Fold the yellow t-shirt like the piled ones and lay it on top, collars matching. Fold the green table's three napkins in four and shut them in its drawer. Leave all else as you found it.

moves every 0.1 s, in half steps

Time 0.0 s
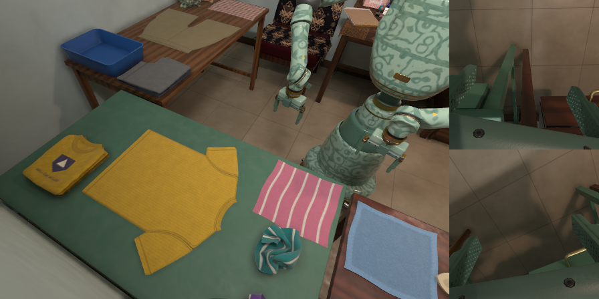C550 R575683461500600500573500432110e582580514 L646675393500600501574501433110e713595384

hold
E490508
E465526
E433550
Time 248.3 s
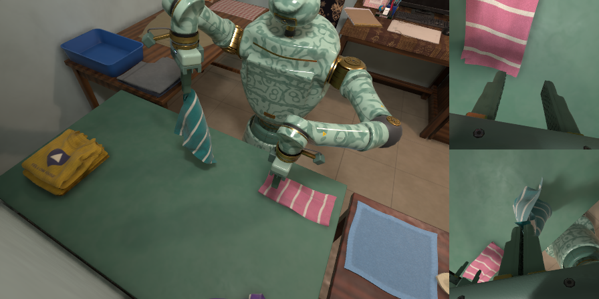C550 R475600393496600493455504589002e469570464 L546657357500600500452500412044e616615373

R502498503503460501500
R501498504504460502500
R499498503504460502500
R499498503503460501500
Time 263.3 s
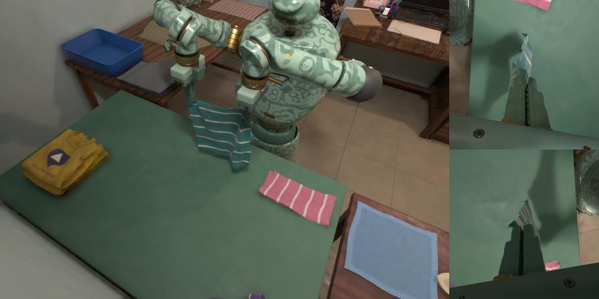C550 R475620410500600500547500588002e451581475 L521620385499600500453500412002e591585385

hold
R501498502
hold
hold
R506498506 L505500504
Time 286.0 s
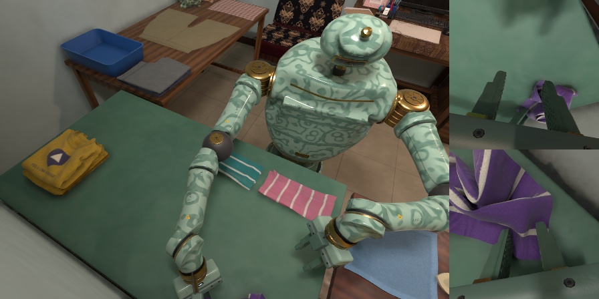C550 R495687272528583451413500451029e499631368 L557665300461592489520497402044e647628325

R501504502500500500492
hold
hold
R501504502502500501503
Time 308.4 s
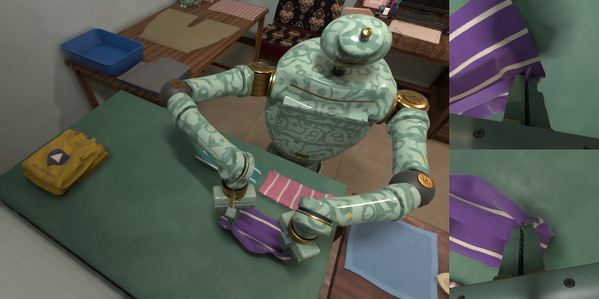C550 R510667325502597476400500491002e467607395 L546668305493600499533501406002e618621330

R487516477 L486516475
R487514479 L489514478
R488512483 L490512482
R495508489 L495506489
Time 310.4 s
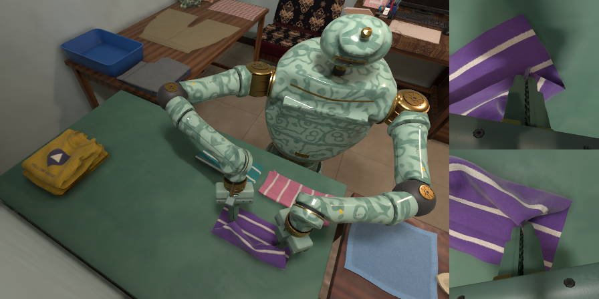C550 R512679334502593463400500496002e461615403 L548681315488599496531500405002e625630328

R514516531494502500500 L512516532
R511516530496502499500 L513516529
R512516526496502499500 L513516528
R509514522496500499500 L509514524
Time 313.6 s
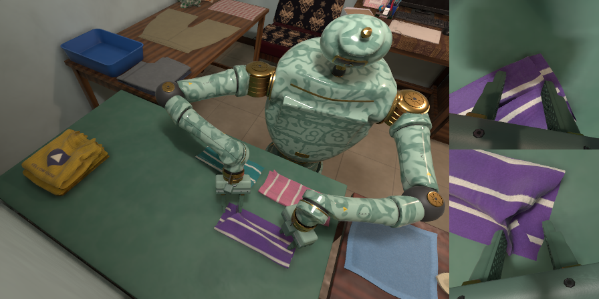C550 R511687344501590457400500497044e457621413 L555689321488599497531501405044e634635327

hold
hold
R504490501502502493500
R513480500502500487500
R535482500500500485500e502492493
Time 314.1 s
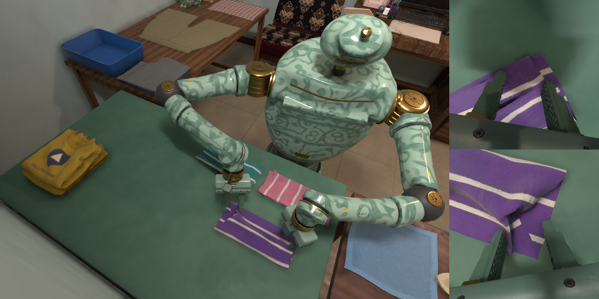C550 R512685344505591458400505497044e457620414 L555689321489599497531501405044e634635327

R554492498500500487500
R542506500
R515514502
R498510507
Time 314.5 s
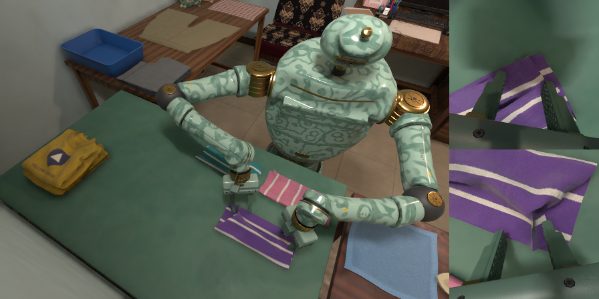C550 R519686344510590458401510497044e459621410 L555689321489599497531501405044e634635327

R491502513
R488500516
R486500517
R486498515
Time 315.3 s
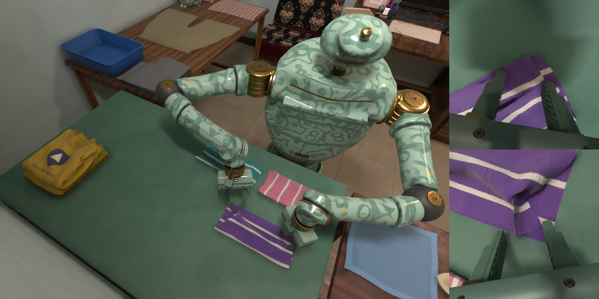C550 R515686349510590458401510497044e456621417 L555689321489599497531500405044e634635327

hold
R503488497
R510476493
R523478480
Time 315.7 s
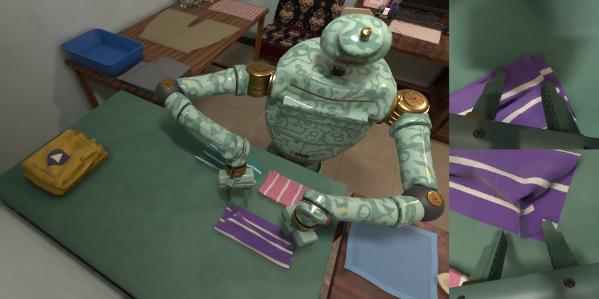C550 R517683347510590458401510497044e457620416 L555689321489599497531500405044e634635327

R534488473
R529504479
R516516491
R506518498
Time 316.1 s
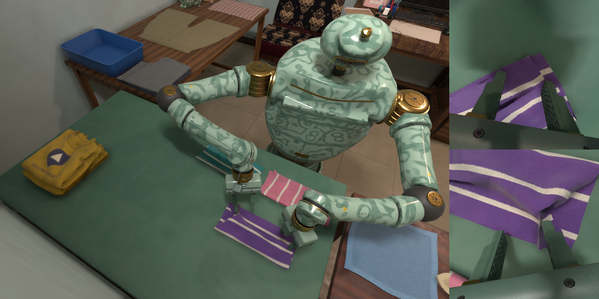C550 R522685344510590458401510497044e459621408 L555689321489599497531500405044e634635327

R502512499
R500506500
hold
R495500506
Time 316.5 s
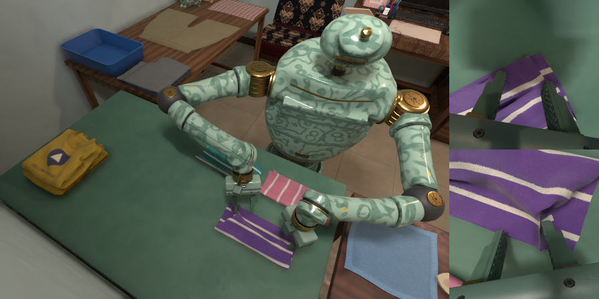C550 R522686344510590458401510497044e459622408 L555689321489599497531500405044e634635327

R493498511
R491498513
R489498512
R489500512
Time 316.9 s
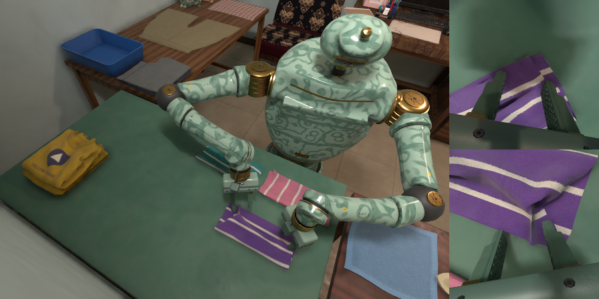C550 R519686346510590458401510497044e458622411 L555689321489599497531500405044e634635327

R488500514
R488500514e492494521
R488498514e492492521
R492498509
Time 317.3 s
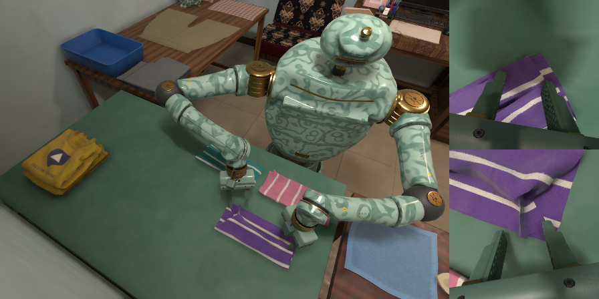C550 R517686349510590458401510497044e457621415 L555689321489599497531500405044e634635327

hold
hold
hold
R505488496
R510480493
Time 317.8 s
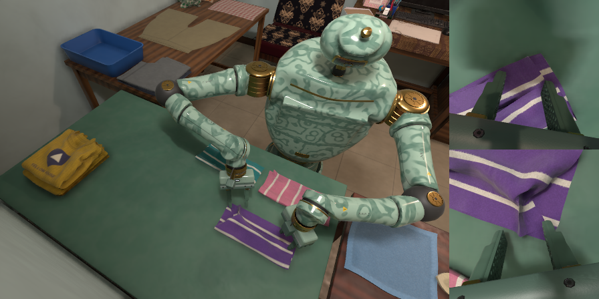C550 R517686348510590458401510497044e457621415 L555689321489599497531500405044e634635327

R519482482
R523492472
R520506477
R514516490
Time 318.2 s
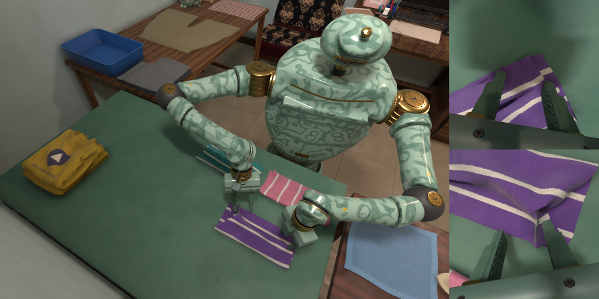C550 R521684344510590458401510497044e459620409 L555689321489599497531501405044e634635327

R506518498
R502516501
hold
hold
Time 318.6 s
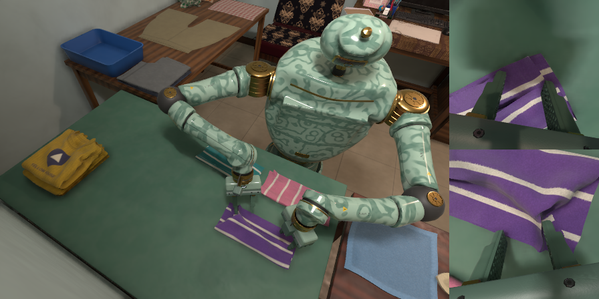C550 R522687344510590458401510497044e460622408 L555689321489599497531500405044e634635327

R495502506499500498500
R492502509
R489502512
R488502514
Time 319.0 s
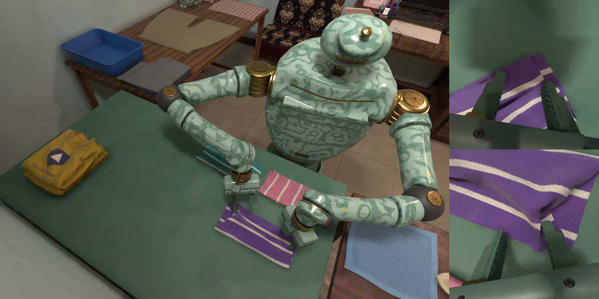C550 R521687345511590458401511497044e459622410 L555689321488599497531500405044e634635327

R488502516
R486502517
R486502515
R488502514
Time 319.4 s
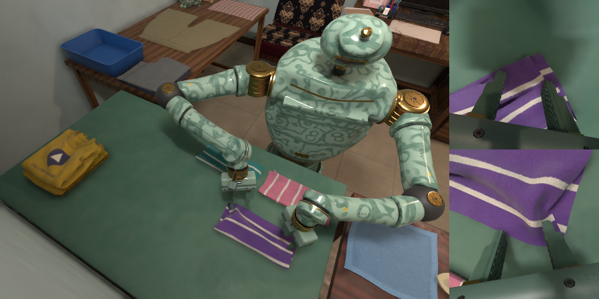C550 R518687348511590458401511497044e457622414 L555689321488599497531501405044e634635327

R491502511
hold
hold
hold
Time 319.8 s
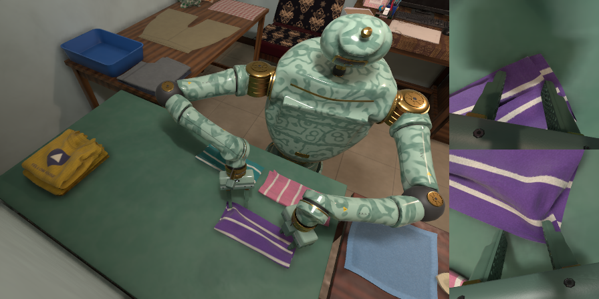C550 R517687349511590458401511497044e457622416 L555689321488599497531501405044e634635327

R501488502 L501484502
R500472500 L502468499500500500497
R499462498504504501500e503472491 L506454498498508499500
R501464496509510503500e506470477 L512452498497516497500
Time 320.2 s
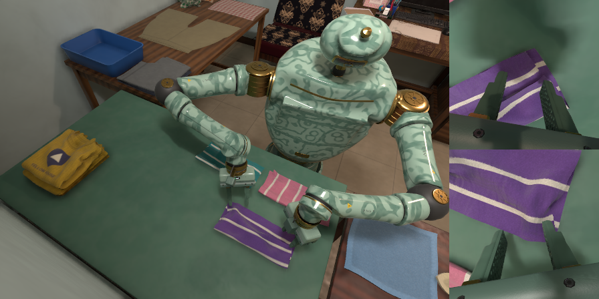C550 R517682349510591460401510499044e457619416 L556682321489599496528499404041e634632326

R502466487514514504500 L524450497497522497500
R504468480518516503500 L535448498497524497500
R506470473518518505500 L548448498496528495500
R508472466518518505500 L556450498496530493500
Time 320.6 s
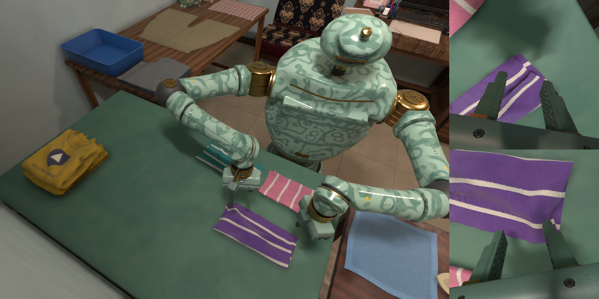C550 R518675344503595470401507513044e460614406 L564671320491599495509496401041e640625325

R512476463520518504500 L560452498496530493500e547478496
R514480464520520504500 L561456500496530493500
R518484469519520500500 L557460503494530494500
R519490473516520499500 L555464508490528495500
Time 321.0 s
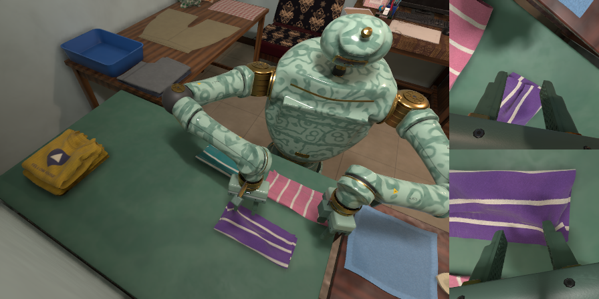C550 R521671336498599485404503527044e468609394 L576662320494599492487491401041e650620324

R520494475514522498500 L552468513491526497500
R522496475514520498500 L553470515491526497500
R522496477513518496500 L551476518492524494500
R523498480511518497500 L548480519493522496500
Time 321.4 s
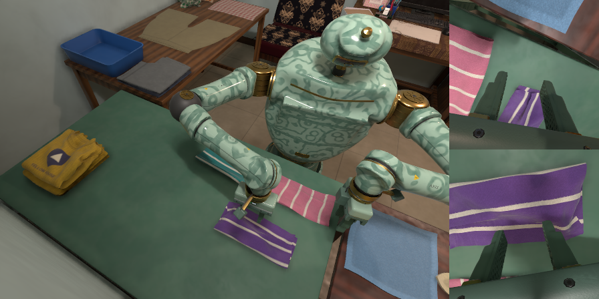C550 R525671331499600495409501541044e475609385 L587657323494599486469485406041e660616325

R520498483510516497500 L541484517493518496500
R519498486508512498500 L534488515495514497500
R512498492 L520492511498508499500
L507496504499504498500
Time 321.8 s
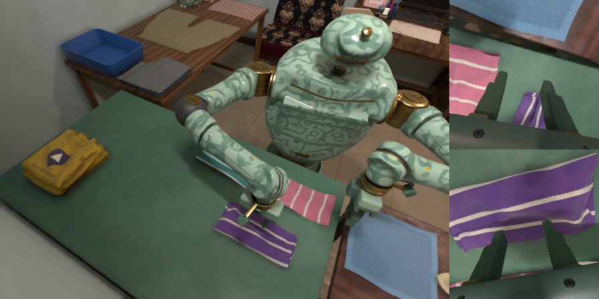C550 R528671328500600500412500548044e479609380 L593655325494598483461482410041e667615327

hold
hold
R503516495500500500503 L501500502
R507536489500500500504
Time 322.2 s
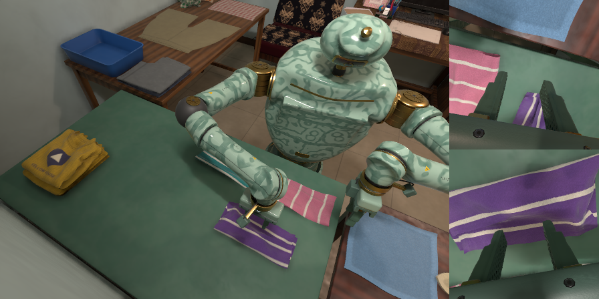C550 R529673328500600500412500548048e479610380 L593655326495598483460483410041e667614327

R509550487
R509554489
R509552495
R508546498
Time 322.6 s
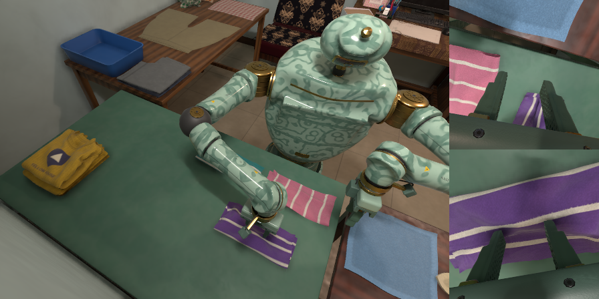C550 R530684326500600500412500547048e482616377 L593655326495598483460483410041e667614327

R504534499
R501522502
R501514502
R501508502
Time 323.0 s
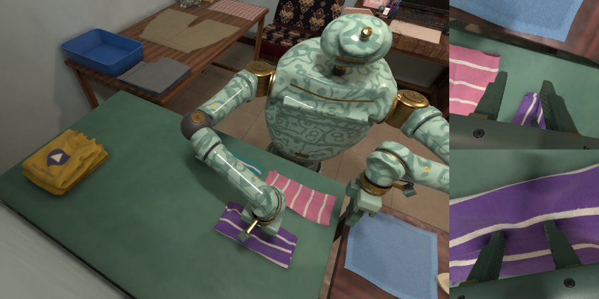C550 R531689325500600500412500547048e483620377 L593655326495598483460483410041e667614327

R500504500
hold
hold
R501504502500500500490
R501504502500500500490
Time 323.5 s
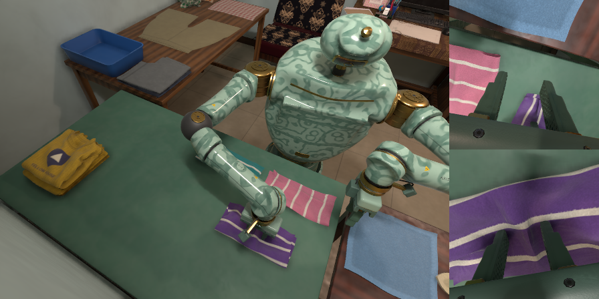C550 R531689325500600500412500548039e483620377 L593655326495598483460483410041e667614327

hold
hold
R500504500500500500493
hold
hold
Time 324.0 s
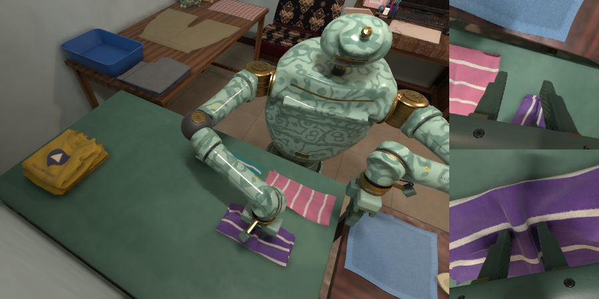C550 R531689325500600500412500547032e483620377 L593655326495598483460483410041e667614327

R501504502500500500493
hold
R499504502500500500492
hold
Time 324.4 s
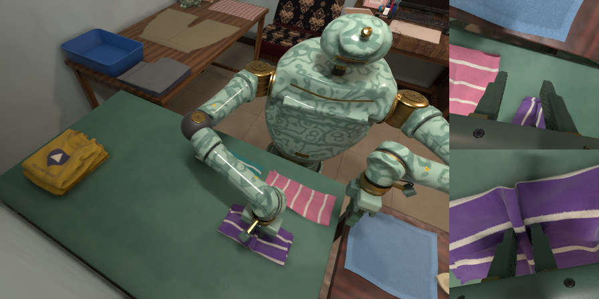C550 R531689325500600500412500547018e483620377 L593655326495598483460483410041e667614327

hold
R501504502500500500492
hold
R501504502500500500494
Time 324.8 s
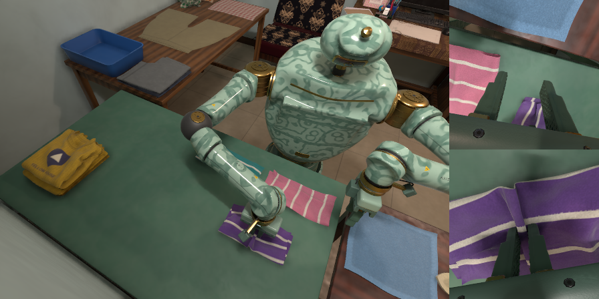C550 R531689325500600500412500547012e483620377 L593655326495598483460483410041e667614327

R501504502500500500494
R501504502500500500495
R501504502500500500495
R501504502502500499495
hold
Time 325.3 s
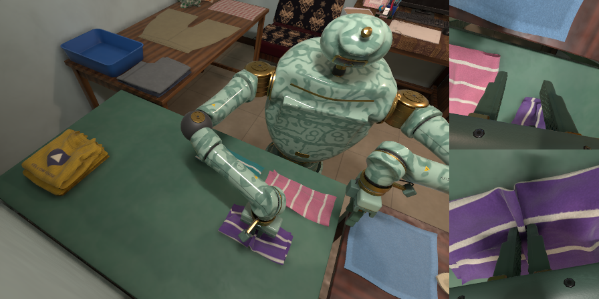C550 R531689325500600500412500547009e483620377 L593655326495598483460483410041e667614327

hold
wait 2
R501492502
R501480502
R500466500
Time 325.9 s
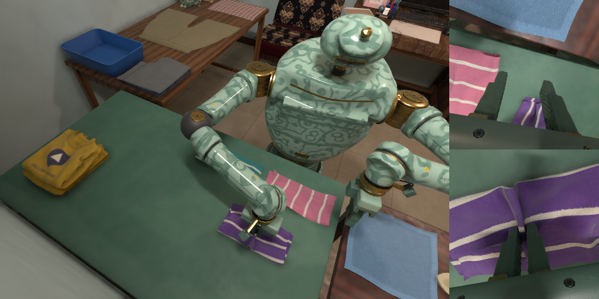C550 R531686325500600500412500547009e482619377 L593655325495598483460483410041e667614327

R500458500
R498454501
R501456502
R501470502
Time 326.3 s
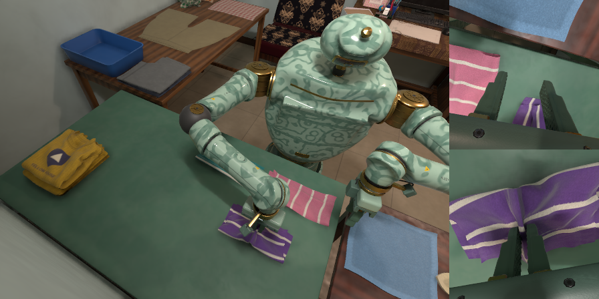C550 R531677326500600500412500547009e482614377 L593655326495598483460483410041e667614327

hold
hold
hold
hold
R500518500
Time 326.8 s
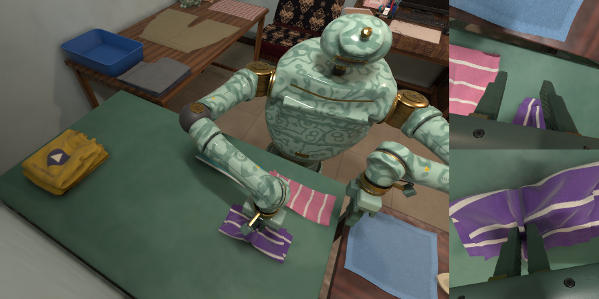C550 R531677325500600500412500547009e482613377 L593655326495598483460483410041e667614327

R500536500
R500546500
R501542502
R501532502
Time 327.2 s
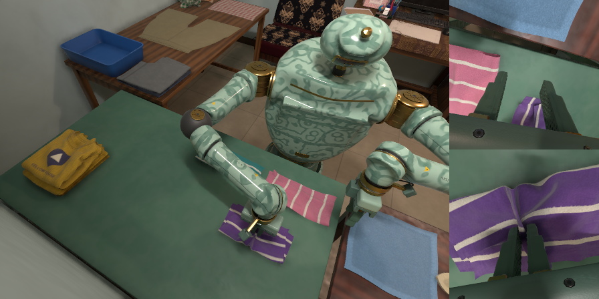C550 R531686325500600501412500547009e483618377 L593655326495598483460483410041e667614327

R501522502
R501514502
R501508502498500501510
R501502502498500501507
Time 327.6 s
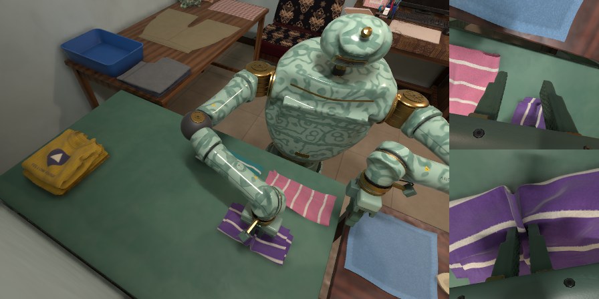C550 R531689325500600500412500547018e483620377 L593655326495598483460483410041e667614327

hold
hold
hold
R501502502502502499496
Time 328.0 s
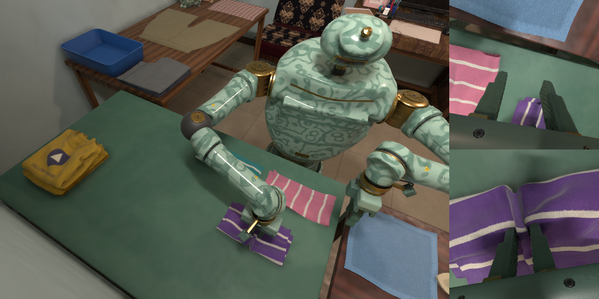C550 R531689325500600500412500547015e482620377 L593655326495598483460483410041e667614327

hold
R500502500500500500500
R500502500500500500509
R499502502500500500500
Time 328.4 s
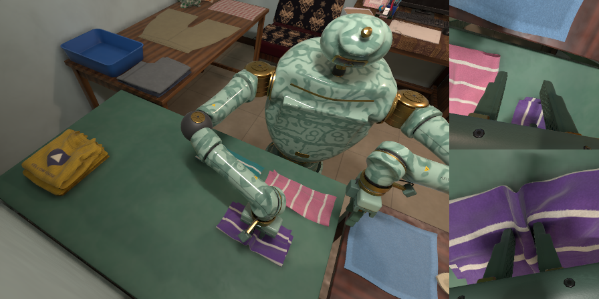C550 R531689325500600500412500548024e483620377 L593655326495598483460483410041e667614327

hold
hold
R501502502500500500508
hold
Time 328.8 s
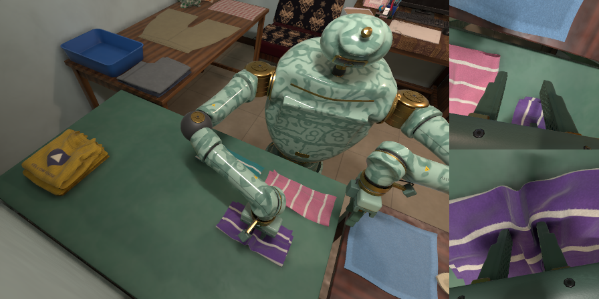C550 R531689325500600500412500548031e483620377 L593655326495598483460483410041e667614327

R501502502500500500509
hold
R501502502500500500509
hold
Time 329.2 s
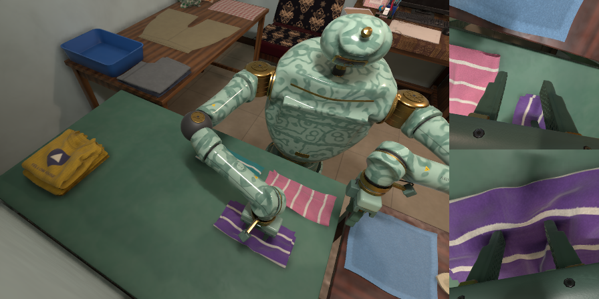C550 R531689325500600500412500548049e483620377 L593655326495598483460483410041e667614327

R498500501500500500503
R499492502
R501480502500500500519
R504466507
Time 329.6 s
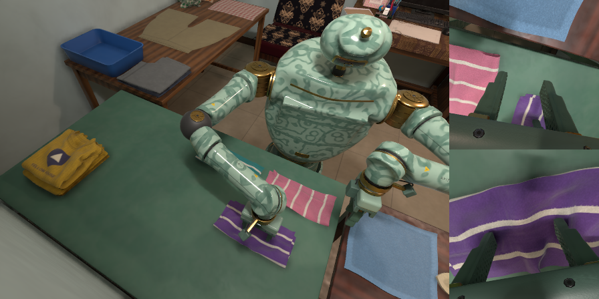C550 R531686326500600500412500548070e482619377 L593655325495598483460483410041e667614327

R508460514500500500510
R508464519
R507472517
R505484511
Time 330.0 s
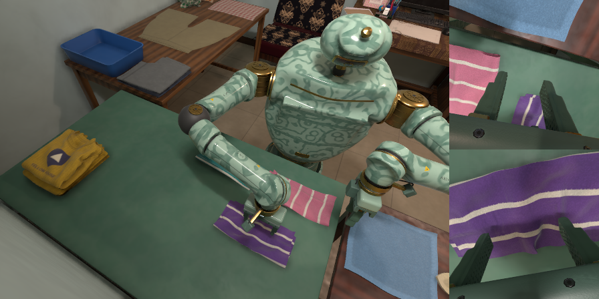C550 R532679329500600500412500548080e481615378 L593655326495598483460483410041e667614327

hold
hold
hold
R494516495
R491532492
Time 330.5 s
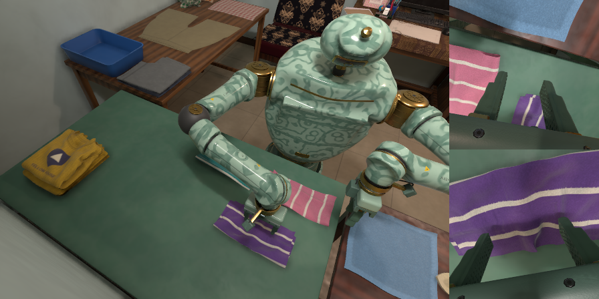C550 R532680329500600500412500548080e481615378 L593655326495598483460483410041e667614327

R491536492
R494532494
R495526497
R498518501
